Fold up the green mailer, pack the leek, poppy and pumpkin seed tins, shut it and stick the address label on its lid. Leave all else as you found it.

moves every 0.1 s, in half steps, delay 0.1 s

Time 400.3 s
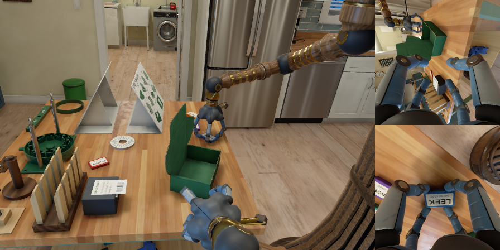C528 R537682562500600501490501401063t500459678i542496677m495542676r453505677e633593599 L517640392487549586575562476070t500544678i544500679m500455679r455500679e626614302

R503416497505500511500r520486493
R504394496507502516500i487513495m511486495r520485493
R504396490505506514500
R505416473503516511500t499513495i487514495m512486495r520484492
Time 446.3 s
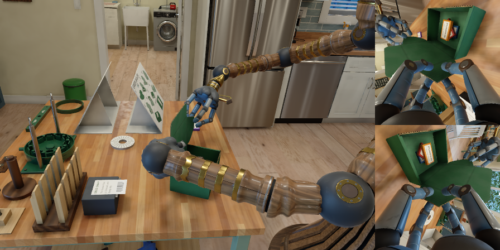C528 R514641523455557432419442505032t500474679i527500679m500526679r474500679e638589619 L490641450506557582568558454032t500525679i526500679m500474679r474500679e584594355

Rt500505500m500494500r505500500 Lt500495500i495500500m500505500r505500500
Rt500505500i495500500m500494500r506500500 Lt500495500i495500500m500505500r505500500
Rt500505500i495500500m500494500r506500500 Lt500495500i495500500m500506500r505500500
Rt500505500i495500500m500494500r506500500 Lt500495500i495500500m500506500r505500500
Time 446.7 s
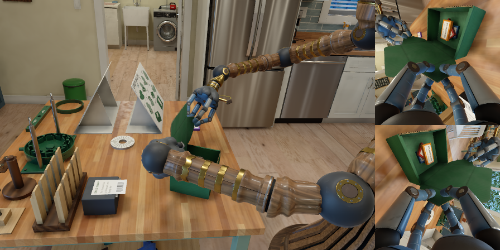C528 R514641523455557432419442505021t500480679i523500679m500521679r479500679e638589619 L490641450506557582568558454022t500520679i521500679m500479679r478500679e584594355

Rt500505500i495500500m500494499r506500499 Lt500495500i495500500m500506500r505500500
Rt500505500i495500500m500493499r506500499 Lt500495500i494500500m500506500r505500500
Rt500505500i495500500m500494499r506500500 Lt500495500i494500500m500506500r506500500
Rt500500499i494500500m500499500r501500500 Lt500495500i494500499m500506499r506500499
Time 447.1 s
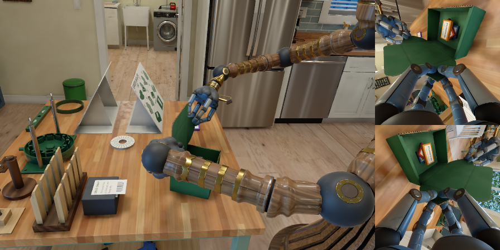C528 R514641523455557432419442505010t500485679i517500679m500515679r485500679e638589619 L490641450506557582568558454010t500514679i516500679m500485680r483500679e584594355

Rt500499499i494500499 Lt500497498i494500497m500506497r506500497
Rt500504498i496500498m500494497r506500497 Lt500492494i487500491m501513491r513501491
Rt500510496i490500494m501486493r514499493 Lt500488491i480500487m501520486r520501487
Rt500515493i482500488m501479488r521499488 Lt500487491i480499487m501520486r519501487
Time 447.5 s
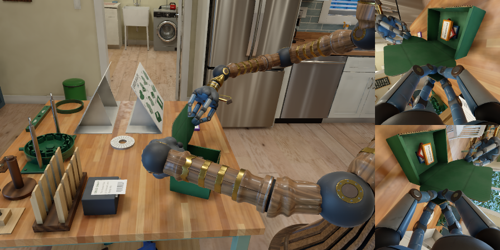C528 R514641523455557432419442505009t500485679i513500680m499514680r486501679e638589619 L490641450506557582568558454005t500512679i513501679m499488679r486499679e584594355

Rt500516491i479500486m501477486r523499486 Li482498489m501519488r518501489
Ri480501487 Lt500488493r517502489
Ri481501488
Rr521499487
hold
R509498497500508500500 L509498497500492500500
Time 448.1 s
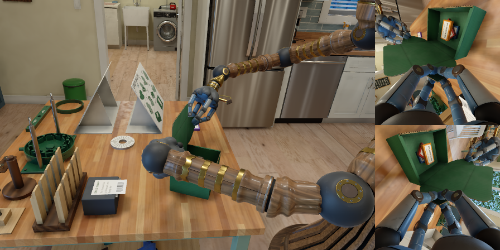C528 R514641523455557432419442505004t500488679i511499678m500512679r489501679e638589619 L490641450506557582568558454003t500511678i512501678m500489678r488499678e584594355

R517500492500522500500 L523500498500478500500e540522464
R526498483500530500500 L533500496500468500500e560530450
R527498476499530501500 L534500498501468501500e563532456
R522500476497528503500i482502488e539574474 L533500502501468501500i482497488r517503489
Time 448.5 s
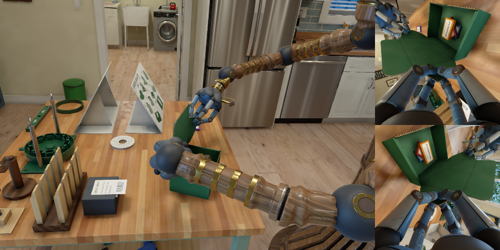C528 R516641522446558439420442516003t500489678i511499678m500512679r489501679e641587622 L493641450495558581574558464003t500511678i512501678m500489678r488499678e592598348

R517502475497530503500 L532502508503466500500
R515500475500534503500 L532502513503466500500
R513500471500534503500 L532502519503466500500
R510500468499534504500i483502489 L531504523503464500500i483497489m503519488r518504489
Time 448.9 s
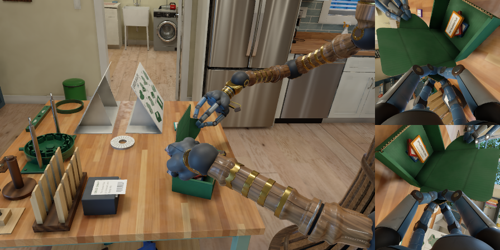C528 R520642518432556452427441535004t500489678i511500678m499512679r488501679e652607613 L499641450473557578580559485003t500511678i511501677m499489678r487499678e606604339

R509502466500534503500 L529504525504464501500
R508502465499534501500i484501490m504478486r522499486e511586400 L529504527504466501500
R505502465499534501500e504572398 L525504532503466500500e540558536
R503504463500532500500 L522506534500466500500i484497490m506519488e537568556
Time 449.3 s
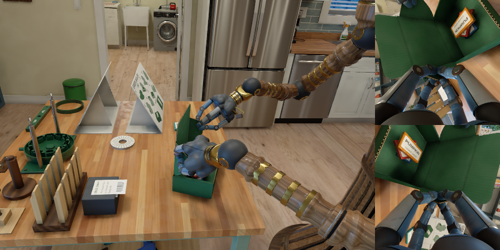C528 R521641514420554474442441556005t500488679i511500678m497512679r488500679e659631588 L504641453450554567580559511003t500512678i511500677m497489678r487500678e620616341

R509508463500530500500i485501491m506477486 L522508534500466500500e541578574
R519518465500524500500 L525512532500468500500i483500489m504520487r519500488e545578579
R536532465500512500500i486501491m508477485 L541528519500480500500
R549548470500502500500i483500488m505477485r522499486 L555546505
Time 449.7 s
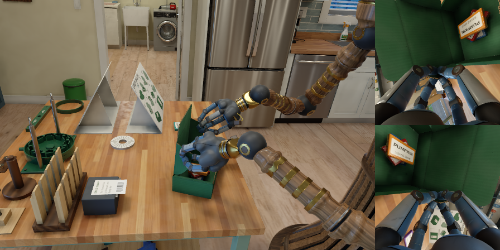C528 R522642510416553491455440566005t500488679i510500678m495513680r488501679e661640574 L507642456435554554574560530004t500512678i510500677m495488678r487500678e629628352

R549560472500496503500 L555560499503502500500
R541566477499494504500 L550568499506504503500
R533572479497494506500 L541578499507504504500
R526570483498494507500i485500490 L531578500506504506500
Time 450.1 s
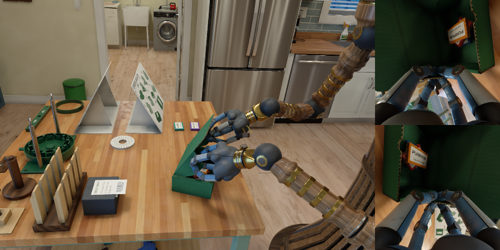C528 R533654506413549494461438568006t500489679i509500676m495514680r487502679e674641575 L518653454430549552570562535006t500512678i510500677m494486679r487498678e650636354

R514546486 L518552505
R506520489 L508526506
hold
hold
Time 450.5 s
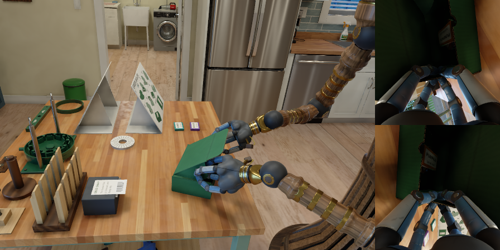C528 R535661505411545494463436568007t500488679i509500676m495514680r488502679e677641575 L521660454428545553567564537007t500512678i510500677m494486679r487497678e654637355

R503502492499498496500t500510494i489500493m504482490r516498491 L503504509
R503498494499504496500t500503498i497500498m501495497r505499497 L500496508499506493500i484499490m506523486
R503494494497506497500t500499500i501500500m500501500r499500500 L500490508
R504494496499506499500t500498500i501500500m500502500r499500500 L501488507497506494500i484500490
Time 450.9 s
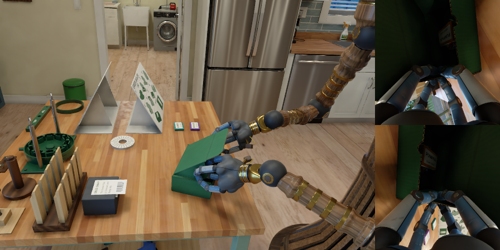C528 R535660505411546497465437570007t500488679i510500677m495515680r487502679e677642572 L520659454429546553569563537006t500512678i510500677m495486679r487498678e653637355

R506494500501508499500t500498500i501499500m500502500r498500500 L503492506m505522487
R506494503501508499500t500497500i502499499m500502499r498500499 L504496504
Rt500494500i506500500m501505499r494499499
R500500500500502497500t500489500i513500501m504511499r488498499
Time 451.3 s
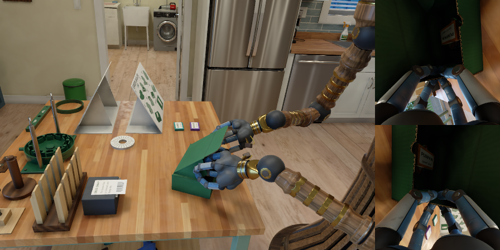C528 R536659505411546502469437571012t500486679i512500677m494518680r484503680e678644570 L520658455430548553570562536005t500512678i510500677m495487679r487498678e651636354

R500502500t500489500i513500502m505512499r486497499
R503502500500500500500t500493500m506511499r488497499
Ri506500501m505506499r496499500
Ri504501501m501499501r502500501
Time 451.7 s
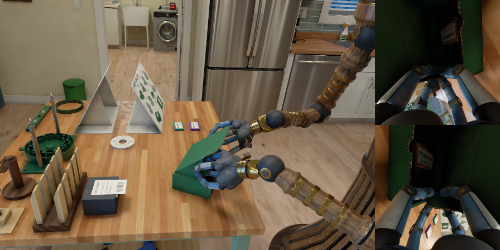C528 R536659505412547502469438572035t500474679i524500678m499529678r471500678e677644569 L520658455431548553570562535005t500512678i510500677m496487679r487499678e650636354

R506498500m499496501 L503502500500502500500
R528494492i503501501m499496501e490488527
R553488485500502500500e492482541
R564484483500504500500i501501501m500498500e495484535
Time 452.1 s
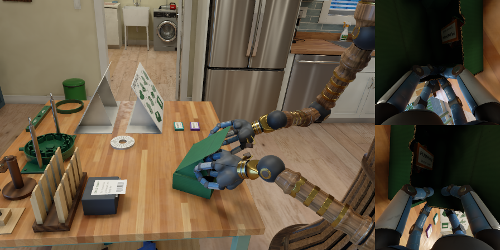C528 R540658504411546503469437572035t500474679i528500679m499528679r473500679e677642574 L520658455431548554570562535004t500511678i510500677m496487679r487499677e650636353

R564486483i499500500e488482537
R564486483500504500500e491484528
R562486484e488484528
R554486501501494496500e479466556
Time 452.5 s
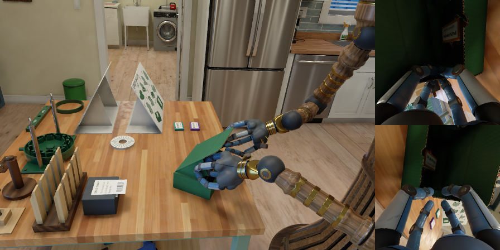C528 R552655501411546504471438572034t500474679i528500679m500527679r473500679e676639580 L520658455431548554570562535004t500511678i510500677m497487678r488499677e650635353

R541486519502484493500e486450580
R525486534500476492500
R513488543502470490500
R506488547502468490500
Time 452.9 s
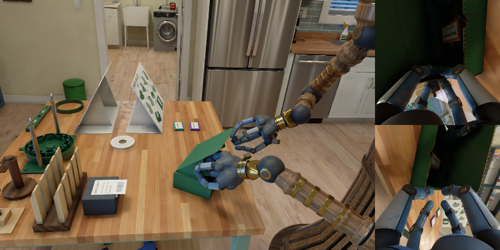C528 R561652505414550493459439567033t500473679i527500679m500526679r473500679e674624602 L520658455431548554570562535004t500511678i510500677m497487678r488499677e650635353

R503488547500468492500
R505486545500468492500e501396591
R506486544500470492500e499394579
R505490528500482494500
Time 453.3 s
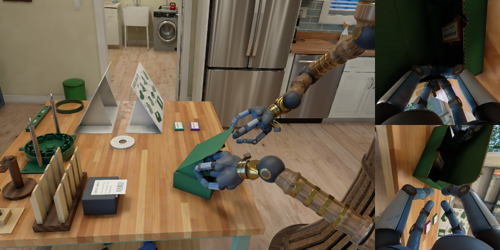C528 R562651513420555477443441557033t500473679i527500679m500526679r473500679e674608617 L520658455431548554570562535004t500511678i510500677m497487678r488499677e650635353

hold
R501498499500498500500
hold
R499498501503498500500t500497500i502500500m500503500r498500500
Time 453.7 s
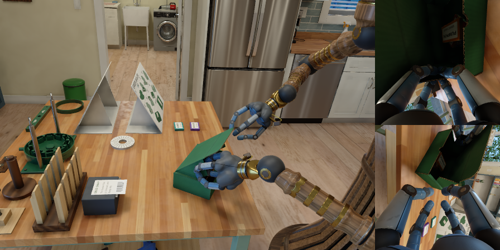C528 R562649516423557471437442552033t500473679i527500679m500526679r473500679e674599623 L520658455431548554570562535004t500511678i510500677m497487678r488499677e650635353

R487496513506486500500t500492500i508500500m500509500r492500500 Lt500489493i483499489
R473490524508472503500t500486500i513500500m500514500r487500500
R464486529510468504500t500484500i517500500m500517500r483500500
R464486529510466502500t500487500i514500500m500514500r486500500
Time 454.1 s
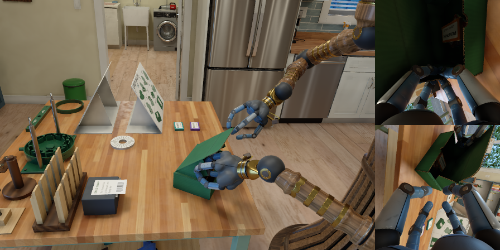C528 R558648519427558463432439540054t500463679i536500679m500536679r464500679e665583630 L520658455431548554570562535004t500511678i510500677m497487678r488499677e650635353

R464486529510466502500
R463484528511466503500
R466484528511466503500
R464484526511468503500
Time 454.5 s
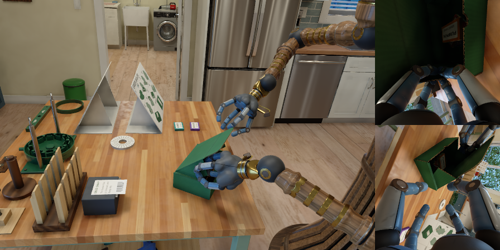C528 R551646525436560452426436520074t500453679i547500679m500547679r453500679e654562635 L520658455431548554570562535004t500511678i510500677m497487678r488499677e650635353

R461486523510468502500
R459488515510466502500
R450492501508466503500
R442496486507466504500
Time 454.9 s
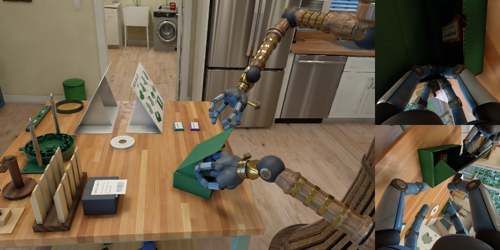C528 R543643529448563442425434496075t500453679i547500679m500547679r453500679e637537631 L520658455431548554570562535004t500511678i510500677m497487678r488499677e650635353

R435500468506466506500
R430504454504466504500
R426510444501468504500
R423510438503470506500e406514421
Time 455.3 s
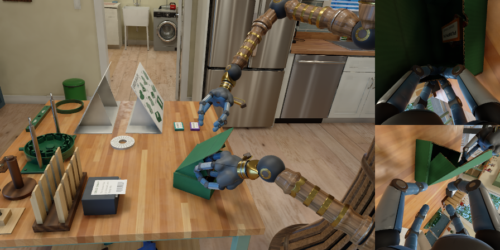C528 R527644521464563431433431472075t500453679i547500679m500547679r453500679e609527613 L520658455431548554570562535004t500511678i510500677m497487678r488499677e650635353

R425512437503468506500e411526417
R423510435500468506500e412528407
R423510435500470506500e418540404
R425510434501470507500e435558413
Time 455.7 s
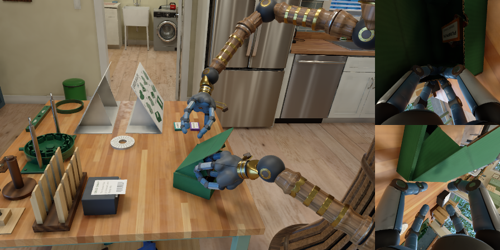C528 R512646509477562425442429459075t500453679i547500679m500547679r453500679e595531599 L520658455431548554570562535004t500511678i510500677m497487678r488499677e651635353

R430516437503470506500e446582416 Le494504500
R440526444501474504500e456594417
R471542461501484504500e475586443
R503554477
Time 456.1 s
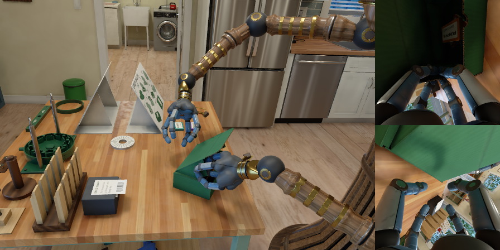C528 R497650495493562422456428446075t500453679i547500679m500547679r453500679e583546581 L520658455431548554570562535004t500511678i510500677m497488678r488499677e651635353

R511536492
R506510500
hold
R503498500500500500500
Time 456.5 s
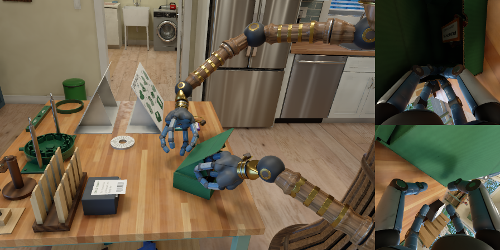C528 R498658492494562422458428445075t500453679i547500679m500547679r453500679e582554578 L520658455431548554570562535004t500511678i510500677m497487678r488499677e651635353

hold
Lt500490494i482499488
hold
R510504499
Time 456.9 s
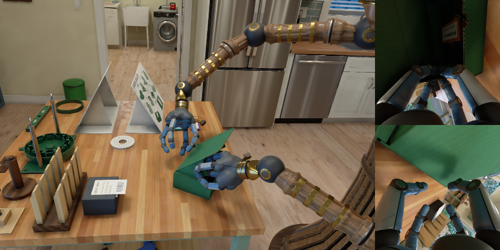C528 R498658492495562422458428445075t500453679i547500679m500547679r453500679e582555578 L520658455431548554570562535004t500511678i510500677m497488678r488499677e651635353

R517510497499504501500
R521512496
R520512495500504500500
R513508496
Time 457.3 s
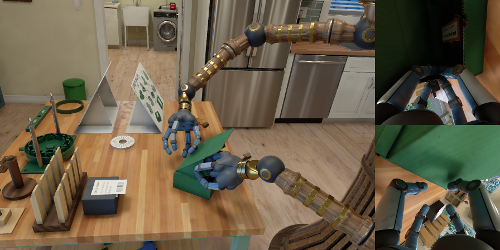C528 R501661491493562422457427446075t500453679i547500679m500547679r453500679e583555580 L520658455431548554570562535004t500511678i510500677m497488678r488499677e651635353

hold
R503498500
hold
Lt500492496i486499491m503516491r514501492
Ri500499500 L504500499500502500500t500497498i495500497m501506497r505500497
L507502496t500501500i501500500m500499500r499500500
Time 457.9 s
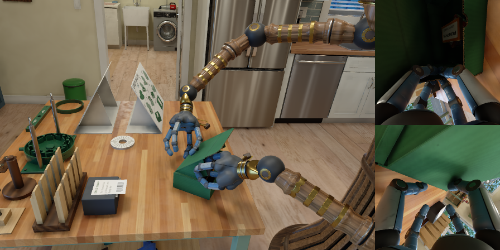C528 R501661491492562422457428446075t500453679i547500679m500547679r453500679e584555581 L520658455431548554571562535005t500512678i510500677m497487679r487499677e651635353

L509504494501504501500t500501500i501500500m500499500r499500500
L509502492t500502500i501500500m500499500r498500500
L509502492501504501500t500502499i501500499m500499499r498500499
L507500493t500506500i506500500m501495499r494500500
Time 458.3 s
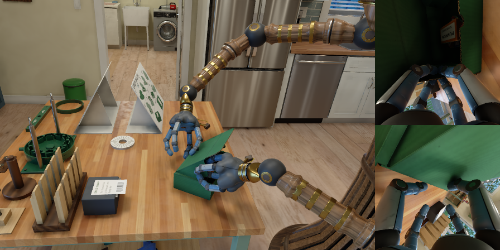C528 R501662491492562422457428446075t500453679i547500679m500547679r453500679e584555581 L521659454432547556571562533010t500514678i513500678m497484680r485498678e651634350

L504500496t500513500i514500501m502488499r488501501
Lt500514500i514500501m503489500r490501501
Lt500508500i509500501r493501501
Lt500501501i504500501m501497501
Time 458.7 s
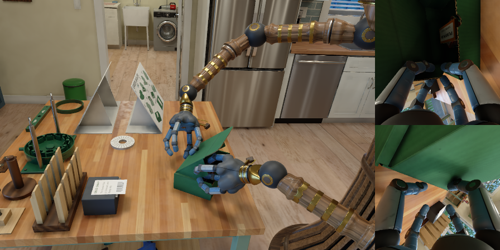C528 R501661491492562422457428446075t500453679i547500679m500547679r453500679e584555581 L522659453432547557571562533035t500528678i526500678m499474678r475499678e651633348

hold
Ri501500500
L507498499
L527492491e513490482
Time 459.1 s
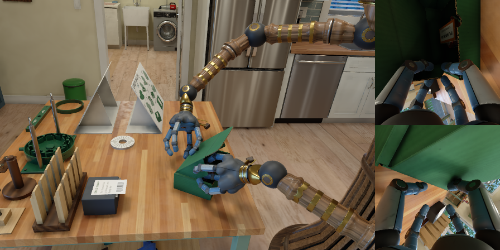C528 R501661491492562422457428446075t500453679i547500679m500547679r453500679e584555581 L522659453432547557571562533034t500527679i527500679m499473679r474499678e651633348

L550484480e523474458
L558480474e521458438
L561482474e514448431
L560484475e512442432
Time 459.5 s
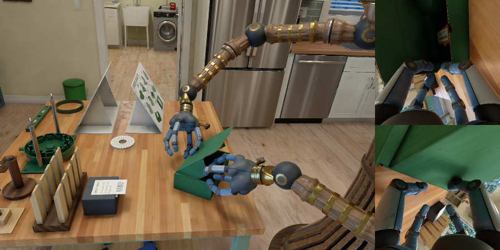C528 R502661491492562422457428446075t500453679i547500679m500547679r453500679e584555581 L534656448432547556571562533034t500527679i527500679m499473679r474500678e658625337

L556484477e512444441
L534490486e503464463
Ri501499501 Le495488486
hold
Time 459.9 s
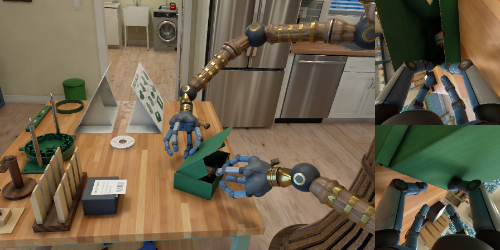C528 R502661491492562422457428446075t500453679i547500678m500547679r453500679e584555581 L541654444432547556571562533034t500527679i527500679m499473679r474500678e661617329

L501498501
L504496501t500497500i498500501m501504500r502500501
L510484502494504494500t500495500i496500501m501506500r504500501
L516470502489508489500t500495500i495500500r505500500
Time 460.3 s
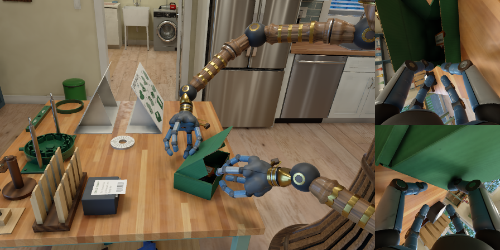C528 R501661491493562422457428446075t500453679i547500679m500547679r453500679e584555581 L541654444433548557571562533031t500525679i526500679m500474679r474500679e660617328

L521458507487508487500t500495499i493500499m500506499r506501499
L522454517487506487500t500495500i493500500m500506500r506501500
L524456533493498493500t500495500i494500500m500506500r505500500e459506512
L523458544499490499500t500496500i494500500m500505500r505500500
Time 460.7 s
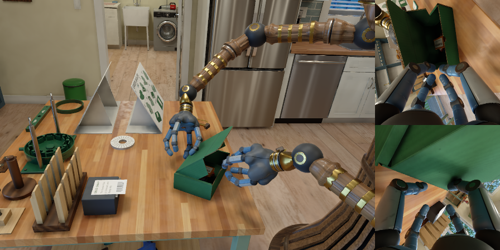C528 R501661491493562422457428446075t500453679i547500679m500547679r453500679e584555581 L546645447440558555578558524018t500519679i519500679m500481679r481500679e650610323

L522460551503486506500t500495500i494500499m500506499r506500499
Ri502498500 L519464554504484507500t500495500i494500500m500506500r506500500
L519466554504482507500t500495500i494500500m500506500r506500500e502570576
L520464555506480509500t500495500i494500500m500506500r505500500e481552566
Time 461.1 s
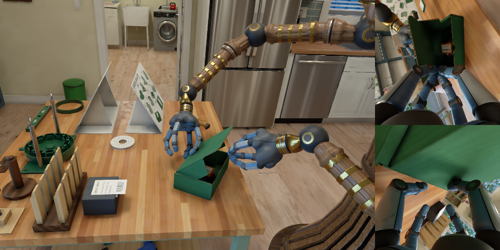C528 R502661491492562422457428446075t500453679i547500679m500547679r453500679e584555581 L550637457433555550574559533006t500513679i513500680m500487680r487500679e650622334

L520464555506480509500t500494500i493500499m500507499r507500499e479548570
L520462555506482509500t500496499i495500498m500504498r504500498e492556586
L520464555504482507500t500494497i490500495m500510495r509500496e501558596
L519466551504484507500t500493496i489500495m500511495r510500495e503552595
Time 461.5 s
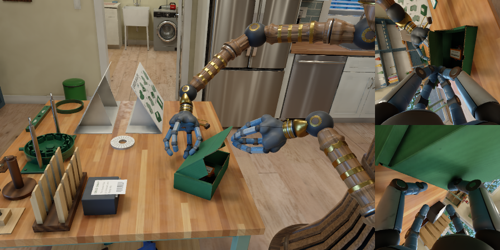C528 R501661491492562422456428446075t500453679i547500679m500547679r453500679e584555581 L553629469424549542564562545003t500511681i512500681m500488681r488500681e647633350

L514480531503490506500
Lm500510495
L501498499
Lt500494497i491499495
